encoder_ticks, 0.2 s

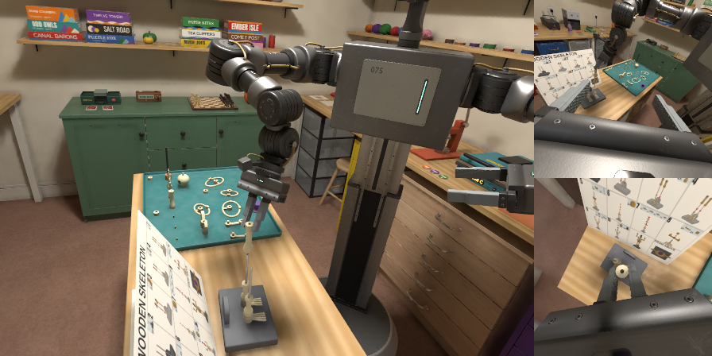R joints 95 27 -107 101 -69 -26 -12, 617 -205 280, 47 -5 -88, -10 -100 0, 19. L joints 85 56 -85 97 -32 52 -117, 526 183 468, -13 -95 -28, -99 13 0, 110. Torso joints 875. Base. Camera 1179 77 726, -81 -36 -45, -44 89 8
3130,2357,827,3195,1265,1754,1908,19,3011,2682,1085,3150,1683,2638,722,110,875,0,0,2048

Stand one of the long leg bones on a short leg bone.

3119,2350,824,3177,1279,1747,1894,10,3011,2682,1086,3152,1684,2637,723,110,875,0,0,2048
